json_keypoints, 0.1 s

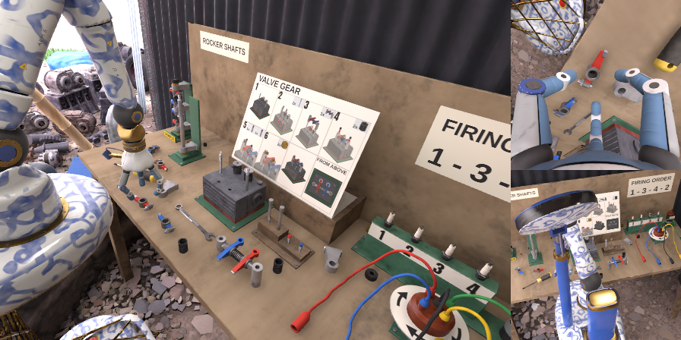R 344 101 58, 1 0 -100, 99 17 1, 65, tips 0 -40 146, 35 20 147, -35 20 146. Base. Camera 85 -620 609, 61 58 -54, 72 -69 7
{"arm": {"points": [342.7, 100.8, 178.0, 302.2, 93.6, 57.6, 385.8, 107.7, 58.4], "thumb": [0.0, -40.4, 146.3], "index": [34.9, 19.8, 146.9], "middle": [-35.1, 20.5, 146.4]}, "base": [0.0, 0.0, 0.000]}

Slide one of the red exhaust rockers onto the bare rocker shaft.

{"arm": {"points": [341.1, 103.5, 158.8, 305.5, 96.2, 38.4, 379.2, 110.6, 39.2], "thumb": [0.0, -36.4, 146.3], "index": [29.9, 16.8, 145.9], "middle": [-31.1, 17.5, 146.4]}}
